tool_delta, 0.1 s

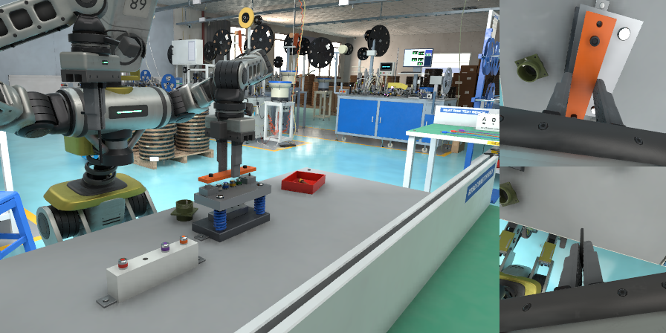R -276 92 686, 0 100 0, -17 0 -98, 5. L -42 212 831, 0 100 0, 75 0 -66, 30. Base. Camera 1143, 1 24 97, 100 -2 0

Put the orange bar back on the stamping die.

R500500500500500500495 L500500500500500500490 B500500500
